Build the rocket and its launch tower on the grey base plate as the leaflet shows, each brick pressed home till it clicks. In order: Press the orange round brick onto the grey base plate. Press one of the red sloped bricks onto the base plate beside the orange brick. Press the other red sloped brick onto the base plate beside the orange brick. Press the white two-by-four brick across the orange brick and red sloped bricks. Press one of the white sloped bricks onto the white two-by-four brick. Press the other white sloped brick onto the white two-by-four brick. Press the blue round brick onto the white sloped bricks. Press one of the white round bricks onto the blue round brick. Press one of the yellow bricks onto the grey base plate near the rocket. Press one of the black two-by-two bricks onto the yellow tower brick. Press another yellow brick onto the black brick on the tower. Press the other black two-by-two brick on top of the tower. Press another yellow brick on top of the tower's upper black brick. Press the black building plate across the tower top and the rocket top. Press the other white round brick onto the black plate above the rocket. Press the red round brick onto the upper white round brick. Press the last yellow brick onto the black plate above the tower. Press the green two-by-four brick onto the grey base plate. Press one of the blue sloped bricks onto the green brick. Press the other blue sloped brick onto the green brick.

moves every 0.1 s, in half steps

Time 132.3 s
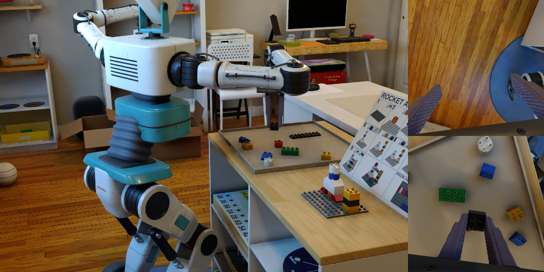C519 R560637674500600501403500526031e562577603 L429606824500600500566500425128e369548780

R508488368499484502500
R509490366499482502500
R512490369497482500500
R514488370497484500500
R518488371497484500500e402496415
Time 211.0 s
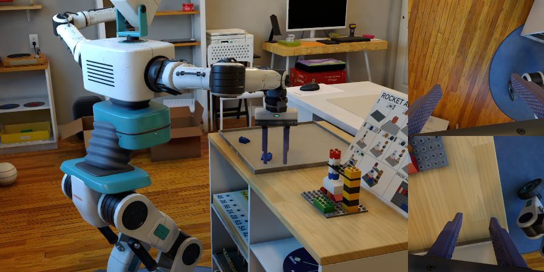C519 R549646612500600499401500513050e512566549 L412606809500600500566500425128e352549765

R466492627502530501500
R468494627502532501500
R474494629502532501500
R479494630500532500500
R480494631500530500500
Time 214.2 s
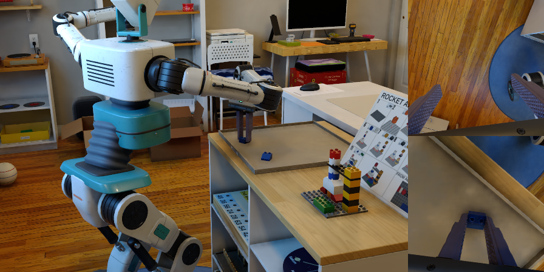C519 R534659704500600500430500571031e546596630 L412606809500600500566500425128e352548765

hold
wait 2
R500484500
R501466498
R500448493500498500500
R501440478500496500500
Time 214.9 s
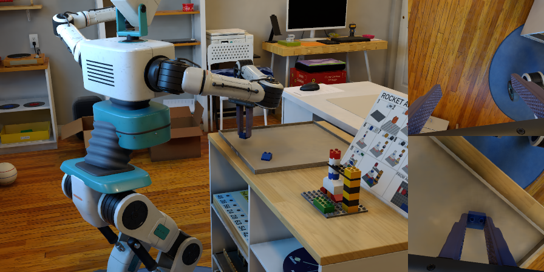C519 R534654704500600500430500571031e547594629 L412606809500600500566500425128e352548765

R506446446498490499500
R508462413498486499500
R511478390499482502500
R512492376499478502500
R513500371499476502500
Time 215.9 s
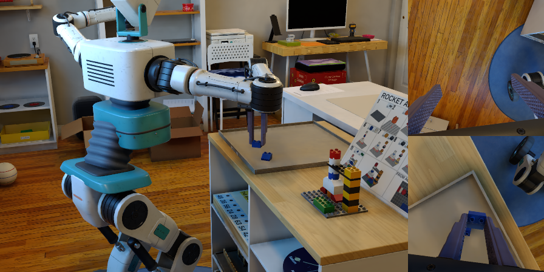C519 R541643644500600501407500537031e535580569 L412606809500600500566500425128e352549765

R522502373497472500500
R524500373497470500500
R529500373499470502500e399452428
R536502374500470500500e406466445
R541502378498470499500e421472462
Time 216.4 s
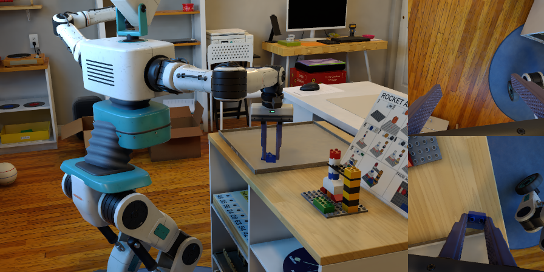C519 R549644610500600501401500511031e509566547 L412606809500600500566500425128e352548765

R547502380497472500500
R556502384497474500500
R563502387498474499500
R568504391498474499500e498504499
R571506398498476499500e515512504
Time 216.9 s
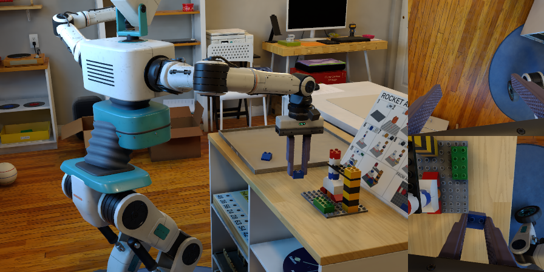C519 R564644578499600500401499486031e500563543 L412606809500600500566500425128e352548765

R562514412498482499500e521512506
R551522430498486499500
R534526456498490499500
R517528478498494499500
R508518493498496499500
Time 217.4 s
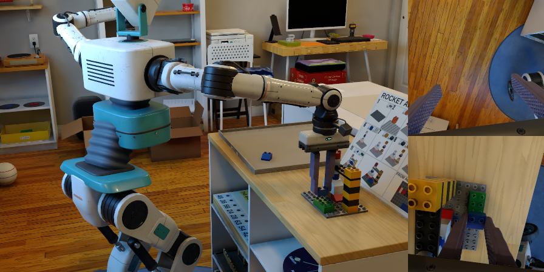C519 R576649562499600500403499475031e505566545 L412606809500600500566500425128e352548765

hold
hold
hold
hold
R500506503
R500510503
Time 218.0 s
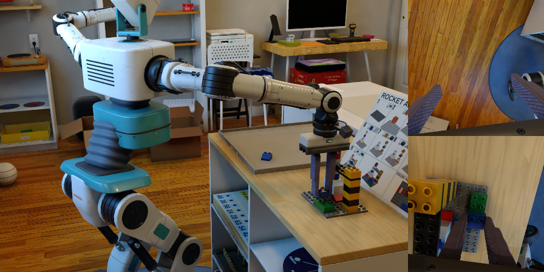C519 R576651562500600500403500474031e505566545 L412606809500600500566500425128e352548765

R500510500
R498508499
R500506500
R500506500
R500512500
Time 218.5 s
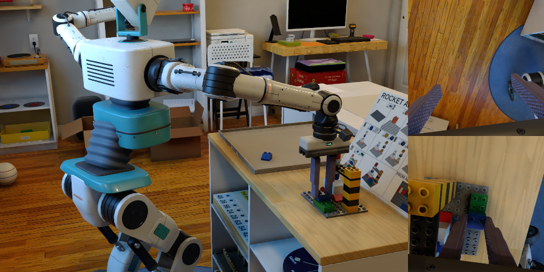C519 R576653562500600499403500474031e506566545 L412606809500600500566500425128e352548765

R500516500
R500520500500500500500
R500520500
hold
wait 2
R500512500
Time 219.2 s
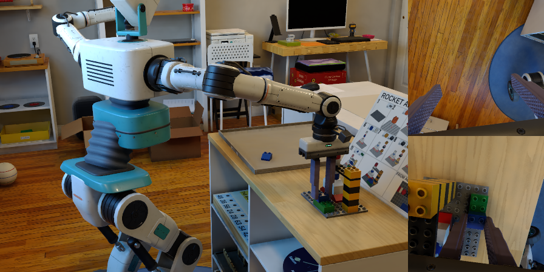C519 R576654562500600499403500474031e506566545 L411606810500600500566500425128e352548765

R500504500500500500519
R500502500
hold
hold
hold
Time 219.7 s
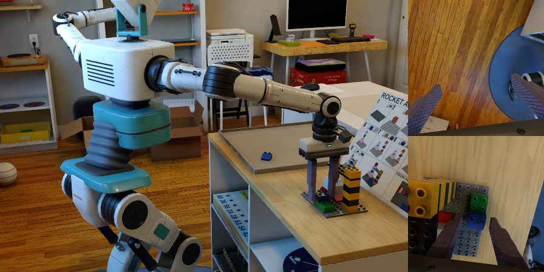C519 R576654562500600499403500474050e506566545 L412606809500600500566500425128e352548765

hold
R500496500
R500484500
R499470502
R495452504500502500500
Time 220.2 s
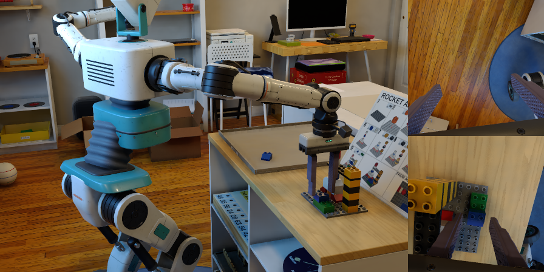C519 R576650562500600499403500474050e505565545 L412606809500600500566500425128e352548765

R489440511500504500500e485498493
R470446533500510500500
R449462557500514500500
R433480575500518500500
R426494590502520501500e475492493
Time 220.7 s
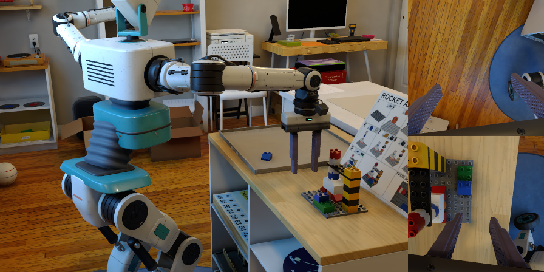C519 R564639576501600499401501486050e497562542 L412606809500600500566500425128e352548765

R432502602502524501500e496500499
R445504611502526501500e521506506
R457504618502528501500e546510515
R470506621502528501500e569522525
R481506624503528502500e584534534
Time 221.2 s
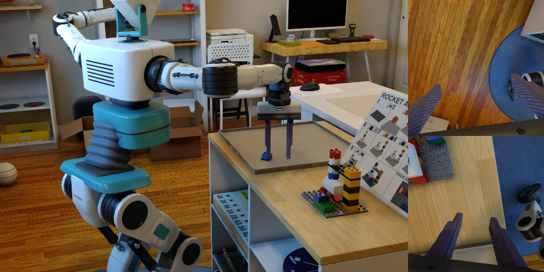C519 R551640607501600499401501511050e505564545 L412606809500600500566500425128e352549765

R490504626503528502500
R495504625502528501500
R498506624500526500500
R502506622501524498500
R500508618503522500500
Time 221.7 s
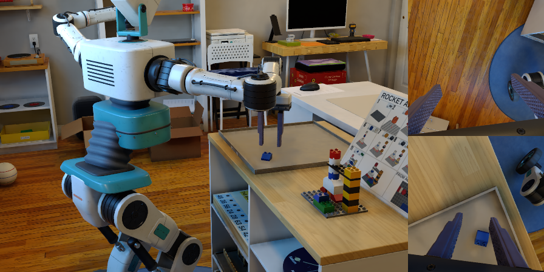C519 R550641640500600499406500535050e532578565 L412606809500600500566500425128e352548765

R499516603503518500500
R499524580500514500500
R500528550500508500500
R501526526501504498500
R501516508
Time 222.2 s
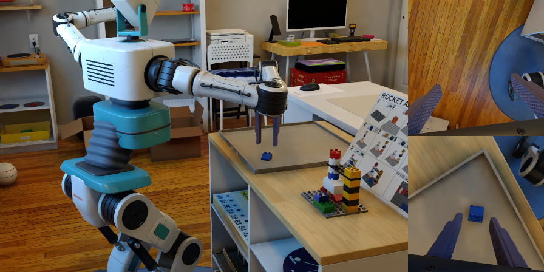C519 R550647656500600499410500544050e542587582 L412606809500600500566500425128e352548765

hold
hold
hold
hold
R500516500
R498532499500502500500
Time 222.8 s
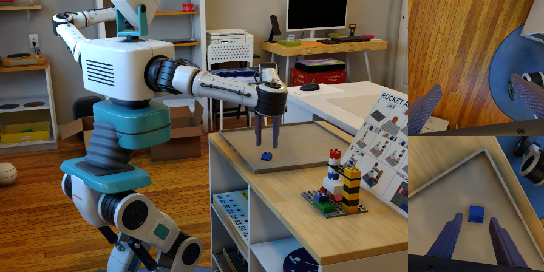C519 R550650656500600500410500544050e542587581 L412606809500600500566500425128e352548765

R498542499
R500542500
R500534500
R500524500
R500512500
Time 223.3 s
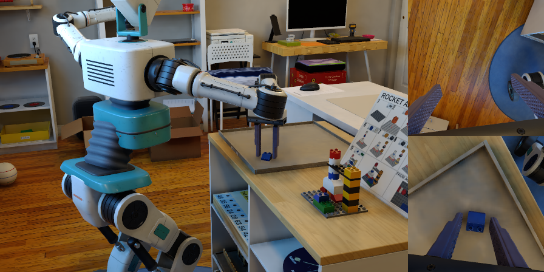C519 R550659656500600500410500544050e541590581 L412606809500600500566500425128e352548765

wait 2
R500500500500500500460
R500500500500500500460
R500500500500500500460
hold
R500500500500500500462
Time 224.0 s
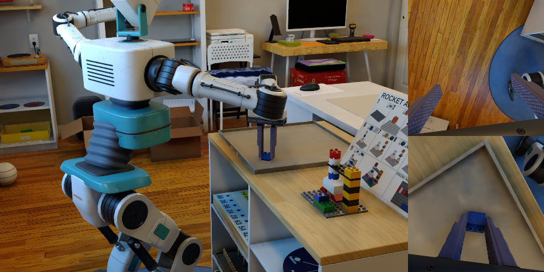C519 R550659656500600500410500544031e541590581 L412606809500600500566500425128e352548765

hold
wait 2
R500484500
R500466500
R500448493500498500500
R500440477500494500500
